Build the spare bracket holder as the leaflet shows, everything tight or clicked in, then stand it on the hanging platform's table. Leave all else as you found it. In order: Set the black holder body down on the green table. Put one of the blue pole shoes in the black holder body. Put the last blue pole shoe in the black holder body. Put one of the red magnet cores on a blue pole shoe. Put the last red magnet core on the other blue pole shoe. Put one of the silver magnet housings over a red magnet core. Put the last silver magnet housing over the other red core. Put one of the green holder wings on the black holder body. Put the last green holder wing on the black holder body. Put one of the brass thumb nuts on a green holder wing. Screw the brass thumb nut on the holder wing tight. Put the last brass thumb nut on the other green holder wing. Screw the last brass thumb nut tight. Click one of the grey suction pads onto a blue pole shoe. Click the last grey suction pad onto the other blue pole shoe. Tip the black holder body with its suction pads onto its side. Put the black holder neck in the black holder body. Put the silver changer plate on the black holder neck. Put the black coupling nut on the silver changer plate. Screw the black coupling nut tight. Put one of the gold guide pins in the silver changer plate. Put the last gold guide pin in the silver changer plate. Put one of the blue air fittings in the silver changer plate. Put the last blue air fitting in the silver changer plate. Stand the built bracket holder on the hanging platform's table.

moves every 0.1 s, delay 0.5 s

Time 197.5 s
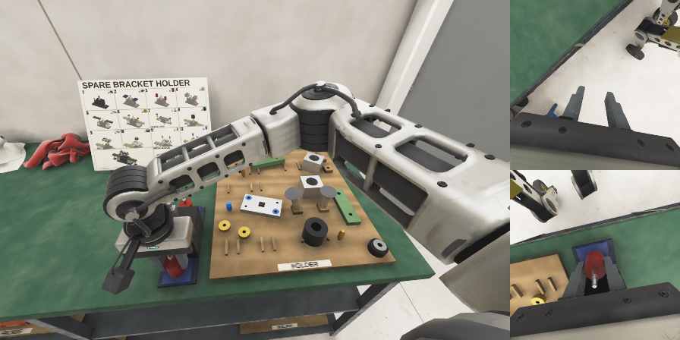C540 R458605296500600500401500489071e524533319 L376573249500600500569500428036e380531178 E480540

R500458500
R501446501
R504445503500503500500
R510452508500509499500
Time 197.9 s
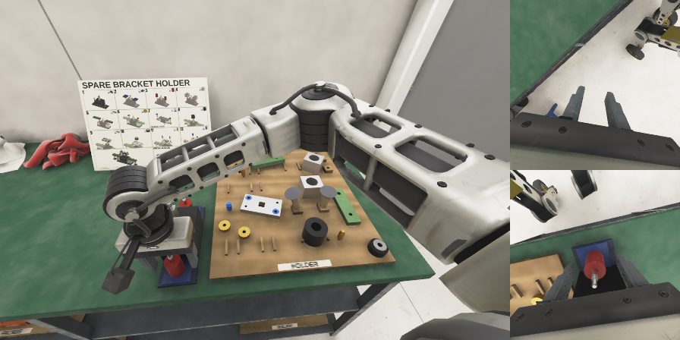C540 R458604295500600500401500489072e524532319 L376573249500600500569500428036e380531178 E480540

R521474520500524499500
R531496530500539500500
R537507536499545500500e543499508
R539509537500546500500e544499505
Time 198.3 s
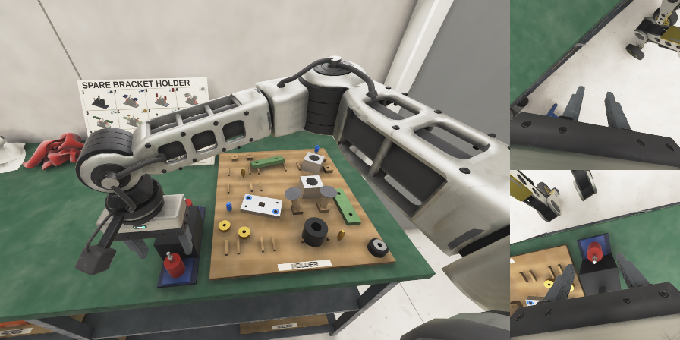C540 R459581296499600500400499491072e527521319 L376573249500600500569500428036e380531178 E480540

R539510537500547500500e544502503
R539510538500547500500e541502500
R540510538500546499500
R539510537500546499500
